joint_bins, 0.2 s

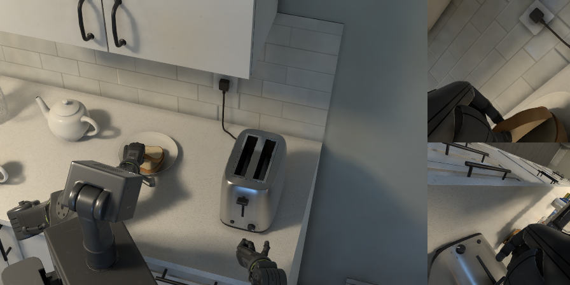R joints 50 36 -68 113 -107 36 62, 484 53 1054, 75 62 -23, -65 62 -43, 25, tips 12 13 105, 13 65 105, 6 37 62, -9 34 56, -18 33 50. L joints -34 39 24 117 -27 -56 79, 372 576 977, 36 51 -78, -45 -64 -62, 0, tips 13 -31 104, 14 -48 105, 5 -37 59, -8 -34 53, -18 -33 48. Torso joints 818. Camera -126 -798 2490, 34 62 -71, 88 -48 1

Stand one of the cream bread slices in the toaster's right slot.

128 128 128 128 128 128 128 80 128 128 128 128 128 128 128 128 128 128 128 128 128 128 128 141 138 123 109 139 133 128 0 128 128 128 128 128 128 128 128 128 128 128 128 128 128 128 128
